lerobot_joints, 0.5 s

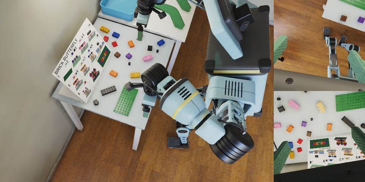R joints 132 8 -74 73 -78 112 -110, 498 -14 1183, 0 0 -100, 0 100 0, 110. L joints 15 127 28 112 130 -90 34, 385 354 1176, 0 0 -100, 0 -100 0, 110. Torso joints 427. Base. Camera 385 739 2023, 6 -44 -89, -97 -24 5
{"right_j1.pos": 132.2, "right_j2.pos": 7.7, "right_j3.pos": -74.3, "right_j4.pos": 72.6, "right_j5.pos": -77.6, "right_j6.pos": 111.8, "right_j7.pos": -110.2, "right_grip.pos": 100, "left_j1.pos": 15.2, "left_j2.pos": 127.4, "left_j3.pos": 28.1, "left_j4.pos": 111.6, "left_j5.pos": 130.0, "left_j6.pos": -89.6, "left_j7.pos": 34.0, "left_grip.pos": 100, "t1.pos": 427.3, "forward.pos": 0.0, "left.pos": 0.0, "turn_left.pos": 0.0}

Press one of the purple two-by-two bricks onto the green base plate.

{"right_j1.pos": 132.3, "right_j2.pos": 8.2, "right_j3.pos": -74.1, "right_j4.pos": 73.6, "right_j5.pos": -77.4, "right_j6.pos": 111.8, "right_j7.pos": -109.7, "right_grip.pos": 100, "left_j1.pos": 15.6, "left_j2.pos": 127.5, "left_j3.pos": 28.3, "left_j4.pos": 112.0, "left_j5.pos": 130.2, "left_j6.pos": -89.7, "left_j7.pos": 34.4, "left_grip.pos": 100, "t1.pos": 427.3, "forward.pos": 79.4, "left.pos": 71.8, "turn_left.pos": 13.3}
